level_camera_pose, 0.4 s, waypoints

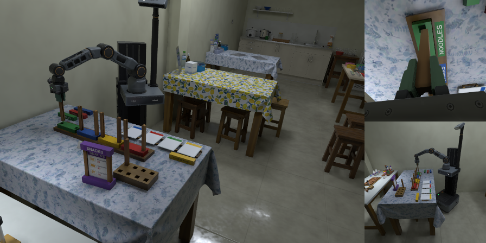R -721 625 1541, 0 100 1, 42 -1 91, 18. Base. Camera 839, 3 42 91, 100 -8 0
R320656635500600501542499591018 B500500500

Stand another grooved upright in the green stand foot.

R318660634500600500542500591000
